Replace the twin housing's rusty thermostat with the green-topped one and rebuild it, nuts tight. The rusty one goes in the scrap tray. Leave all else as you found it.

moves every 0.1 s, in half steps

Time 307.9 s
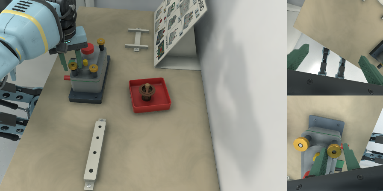C549 R450639397500600500412500453034e419589325 L447612500501600500534500406110e399589552

R500500500500380500500
R500500500500380500500
R500500500500380500500e516524496
R502500499497380499500
R502500499497382499500
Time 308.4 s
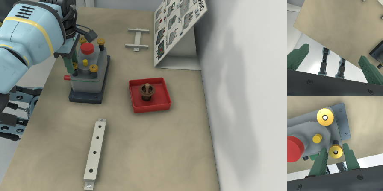C549 R450639397500600500492500400034e423595324 L447612500501600500534500406110e399589552

R500500500498380501500
R500500500500380500500
R499500498500380500500e512520498
R499500498497380499500
R500500500497380499500
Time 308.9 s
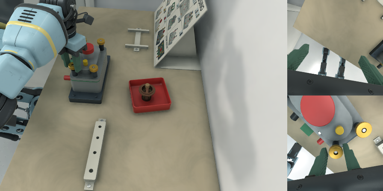C549 R450638397500600500591500459034e426599324 L447612500501600500534500406110e399589552

R500500500498380501500
R500500500500380500500
R500500500500380500500e511516500
R500500500499380498500
R500502500497380499500
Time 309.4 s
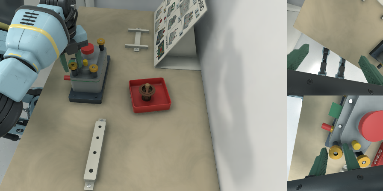C549 R450638397500600500577500564034e428602324 L447612500501600500534500406110e399589552

R500500500497380499500
R500500500498380501500
R500500500500380500500e506512500
R500500500500380500500
R500500500500380500500
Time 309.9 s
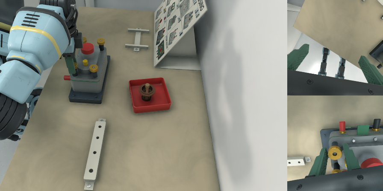C549 R450638397500600500476500597034e430604324 L447612500501600500534500406110e399589552

R500500500499388498500
R500500500499430498500
R500500500500474500500
hold
hold
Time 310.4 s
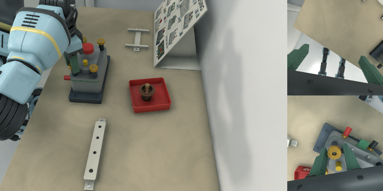C549 R450638397500600500438500579034e430605324 L447612500501600500534500406110e399589552

R501500497500550500466e501506497
R502500495500600500500
R501500496501620502500
R501500496500620500500
R501500496500620500500
